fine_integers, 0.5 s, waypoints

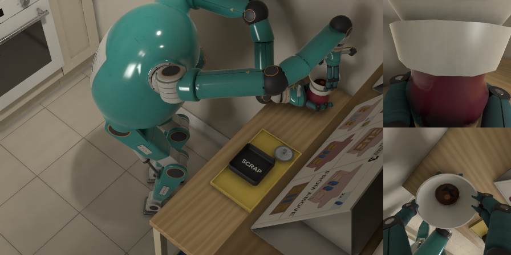R 612 -92 149, 0 0 -100, 18 -98 0, 97, tips 0 -60 145, 12 53 146, -12 54 146. L 646 -91 39, 100 4 -6, 4 -100 0, 50, tips 0 38 144, 12 -29 145, -12 -29 145. Base. Camera 153 -1380 1516, 0 61 -80, 100 3 2
61222,-9172,14859,-31280,-2833,27,9700,0,-6026,14523,1152,5322,14628,-1151,5444,14620,64572,-9123,3853,-22599,-493,-21358,5040,0,3832,14427,1152,-2913,14486,-1151,-2922,14487,0,0,0

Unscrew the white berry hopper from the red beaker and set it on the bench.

61151,-9069,15079,-25206,-18727,-29,8212,0,-3118,14518,1152,3188,14588,-1151,3393,14658,64692,-9250,3741,-23079,532,-21717,3538,0,1613,14026,1151,-1472,14230,-1151,-1343,14121,-14,-2,0
